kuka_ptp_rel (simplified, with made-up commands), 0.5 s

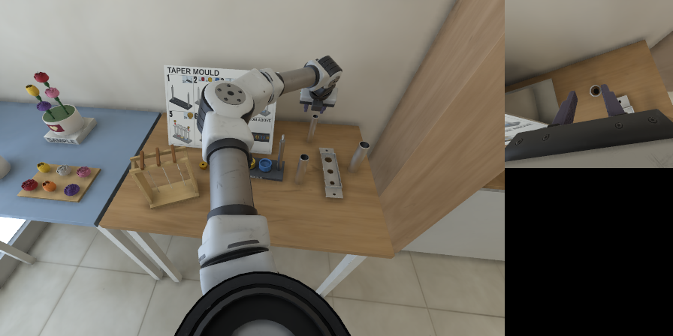R joints -20 99 106 67 95 57 -45, 975 -142 945, 49 -6 -87, -11 -99 1, 45. Torso joints 671. Base. Head 6 50. Camera 247 8 1458, 64 7 -77, 10 -99 0

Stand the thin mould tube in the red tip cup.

PTP_REL {A1 2.91, A2 -0.88, A3 0.50, A4 -3.46, A5 0.58, A6 0.40, A7 -1.36}
